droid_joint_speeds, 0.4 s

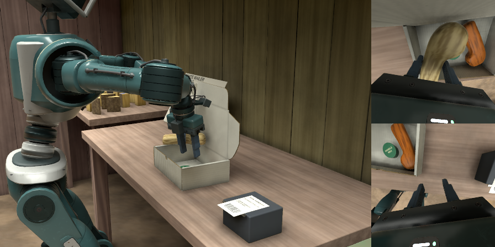R joints 92 64 -104 130 75 -71 44, 380 -220 161, 19 9 -98, 41 -91 -1, 46. L joints 82 22 -96 91 83 -81 53, 465 58 119, 0 -1 -100, -29 -96 0, 49. Torso joints 423. Base. Camera -62 -1282 543, 36 90 -25, 93 -38 -1

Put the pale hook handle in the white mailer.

[0.00, 0.00, 0.00, 0.00, 0.00, 0.00, 0.00, 0.58, -0.12, -0.06, -0.05, -0.10, -0.10, 0.10, -0.02, 0.72, 0.000, 0.000, 0.000, 0.000]
